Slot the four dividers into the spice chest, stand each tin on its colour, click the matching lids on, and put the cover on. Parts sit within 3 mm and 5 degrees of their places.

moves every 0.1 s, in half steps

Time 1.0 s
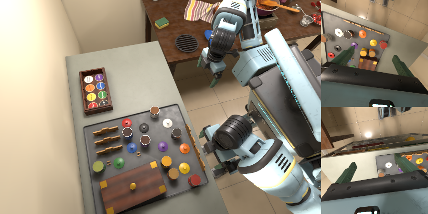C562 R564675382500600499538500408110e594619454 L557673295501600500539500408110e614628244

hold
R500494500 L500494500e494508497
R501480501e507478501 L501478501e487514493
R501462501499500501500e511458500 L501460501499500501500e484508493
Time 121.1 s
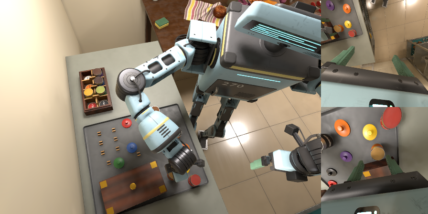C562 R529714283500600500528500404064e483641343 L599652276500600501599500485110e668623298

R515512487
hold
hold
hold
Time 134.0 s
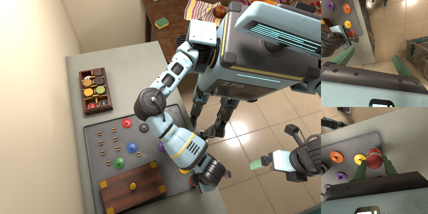C562 R554715275500600500528500404046e500645327 L599652276500600501599500485110e668623298

R474416519
R450428536
R428446550e435470560
R416468558e429480573
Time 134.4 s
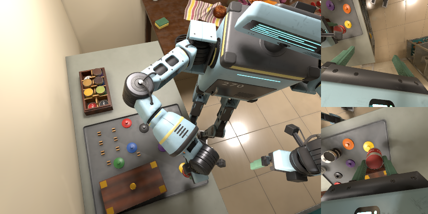C562 R542701283500600499528499404046e490637336 L599652276500600501599500485110e668623298

R413482561e430492580
R411494562e435502584
R410498564
R410500564
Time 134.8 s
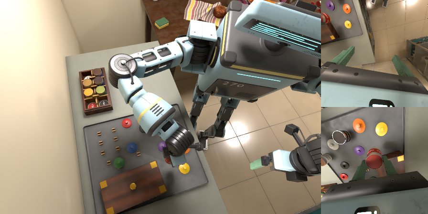C562 R523700297500600500528500404046e476637354 L599652276500600501599500485110e668623298

R409500562
R410500561
R411498562
R410498564
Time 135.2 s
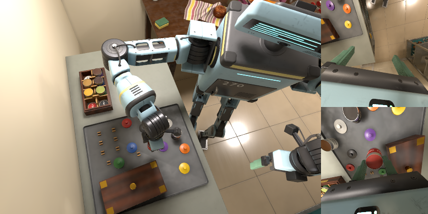C562 R503700311500600500528500404046e467642376 L599652276500600501599500485110e668623298

R411500562
R410500561
R409500562
R410498564
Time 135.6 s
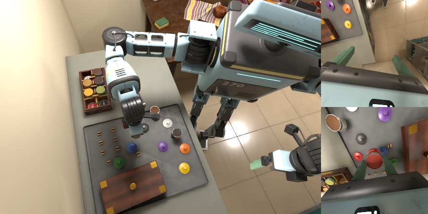C562 R484700325501600500528499404046e464647397 L599652276500600501599500485110e668623298

R411498562
R411500562e512528577
R410500561e512528569
R411500562e515528560 Le500502500
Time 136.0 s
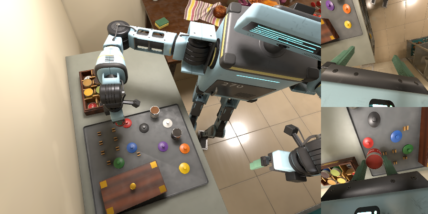C562 R464700338501600500528499404046e466652414 L599652276500600501599500485110e668624297

R410496561499500501500
R411500562
R410504564
R410500561e511512529
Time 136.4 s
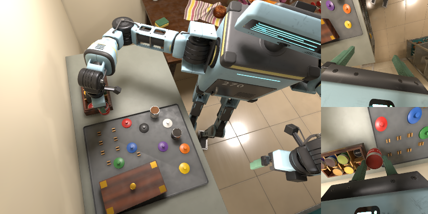C562 R445700352501600499528499404046e469656424 L599652276500600501599500485110e668623298

R413502561e509512522
R418506558e506504514
R428510550e503500508
R446516537e502502504
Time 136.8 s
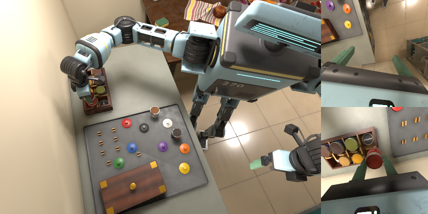C562 R428702364501600499528499404046e471657428 L599652276500600501599500485110e668623297

R464516524e500504500
R482510510
R496504504
hold
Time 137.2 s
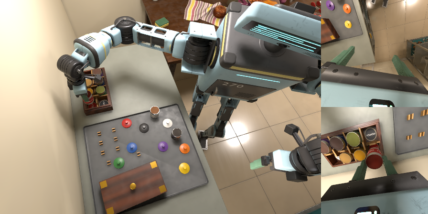C562 R425704367500600499528499404046e471658428 L599652276500600501599500485110e668624297

hold
R501514499
R501528499
R501544501
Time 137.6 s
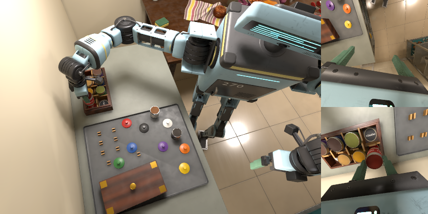C562 R425708366500600499528499404046e471658429 L599652276500600501599500485110e668624297

R501556501
R500560500
R499556499e497506494
R500540500e497510497
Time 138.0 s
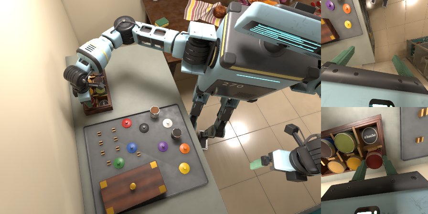C562 R425721367500600499528499404046e471658428 L599652276500600501599500485110e668624297

R500526500500500500500
hold
R501506501
hold
hold
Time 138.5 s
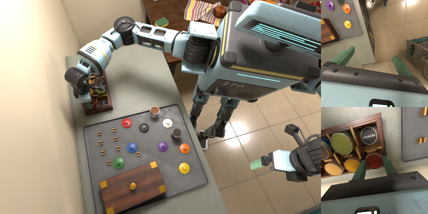C562 R425722366500600499528499404046e471659428 L599652276500600501599500485110e668623297

R500506503501500499510
R500506503501500499504
R501492501
R501466501
R510440495
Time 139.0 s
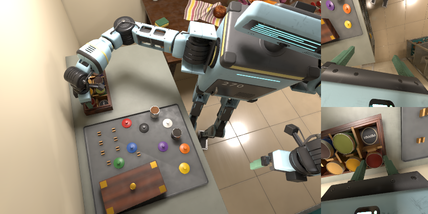C562 R425719366500600499528499404050e471658428 L598652276500600501599500485110e668623297

R531430488500498500500e505498510
R554438474500498500514e503506506
R574456462500498500500
R588476456500496500500
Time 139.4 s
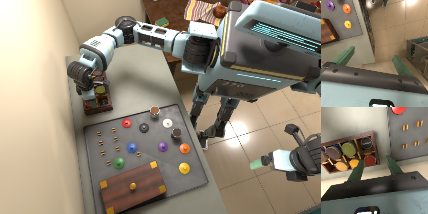C562 R436707361500600499529499404064e472658430 L599652276500600501599500485110e668623298

R593488456
R595496454501496499500e492498485
R595500454501496499500e491500478
R595500454499496499500e489494473
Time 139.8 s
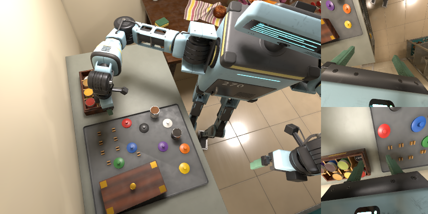C562 R456705351500600500532500405064e471657427 L599652276500600501599500485110e668623297

R593500456499496499500e486490468
R595500454e484486458
R595502454501496499500e483484448
R592500455
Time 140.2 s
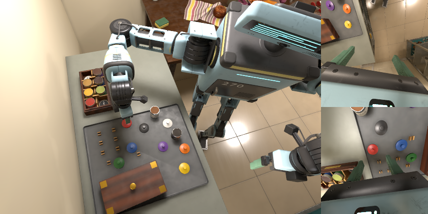C562 R476705342500600500534500406064e467654418 L599652276500600501599500485110e668623297

R593500453499496499500
R595500454499496499500
R596500456500496500500
R593502456500496500500
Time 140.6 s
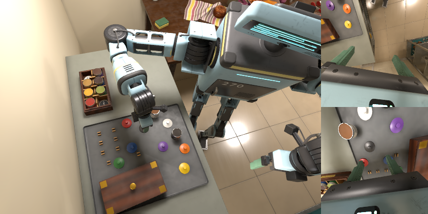C562 R497705332499600500537500407064e464649401 L599652276500600501599500485110e668623297

R593502456500496497500
R588504456500496497500e507470405
R581508461e515470405
R565512468
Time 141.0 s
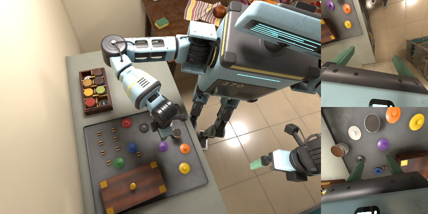C562 R516706322500600500539500408064e466643380 L599652276500600501599500485110e668623298

R547520479
R528516485
R511508494
hold
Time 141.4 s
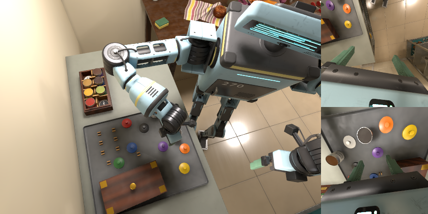C562 R523709319500600500539500408064e468642371 L599652276500600501599500485110e668623297

hold
hold
hold
B500500496
B499502484
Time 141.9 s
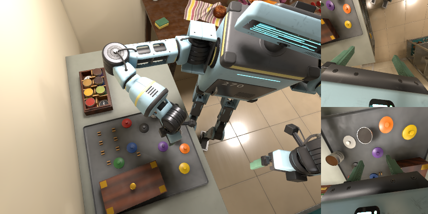C562 R522709319500600500539500408064e468642372 L598652276500600501599500485110e667623297

B498504468
B497506452
B497507441
B497508435
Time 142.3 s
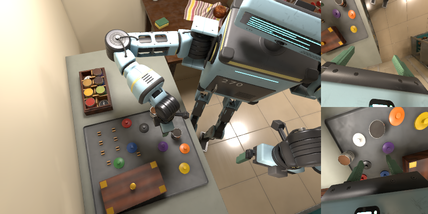C562 R517709330500600500529500404064e468642392 L588652279500600501597500474110e656623291

B497508432
B497508434
B497507442
B498506454
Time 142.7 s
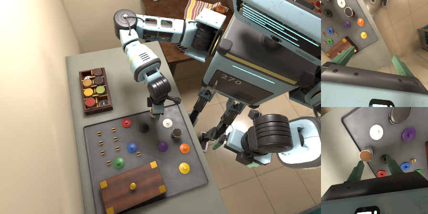C562 R509709353500600500507500400064e474642420 L567652288500600501589500454110e639623285

R500500500 B499504468
B499502485
hold
hold
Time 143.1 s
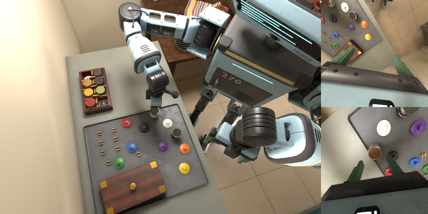C562 R507709359500600500501500400064e477642429 L562652291500600501586500449110e634623284

hold
hold
R500522500
R500540500
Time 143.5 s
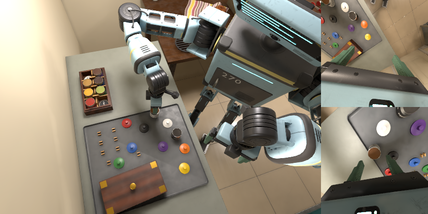C562 R507711359500600500501500400064e477643428 L562652291500600501586500449110e634623284

R500530500
R500510500
hold
hold
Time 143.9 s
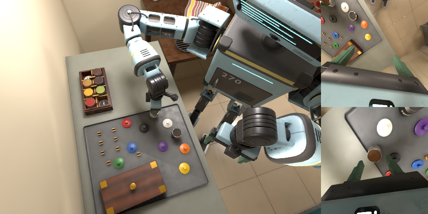C562 R507715359500600500501500400064e476644428 L562652291500600501586500449110e634623284

R500514500
R503528500
R503536500
R500538500
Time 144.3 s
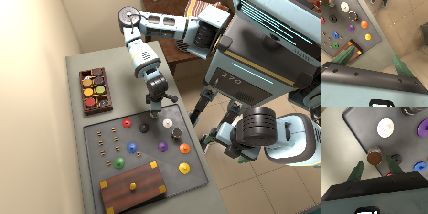C562 R508720359500600500501500400064e476646427 L562652290500600501586500449110e634623284

R500528500
R500516500500500500460
R500508500500500500460
R500504500500500500460
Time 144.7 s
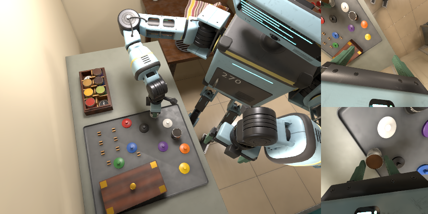C562 R508724359500600500502500400054e476647426 L562652291500600501586500449110e634623284

R500500500499500501460
R500500500499500501490
R500502500500500500490
R500502500500500500490
hold
